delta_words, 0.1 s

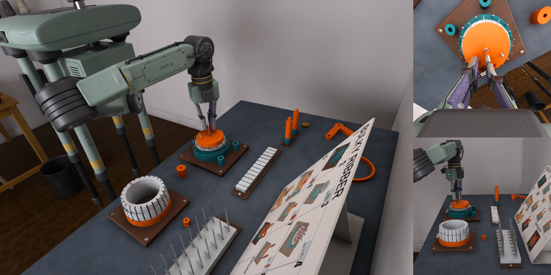R -43 412 701, 0 100 0, -95 0 -32, 14. Base. Camera 516, -6 55 83, 99 11 0

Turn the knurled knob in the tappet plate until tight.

R left 1 near 1 tipaway 0 close 7 B500500500
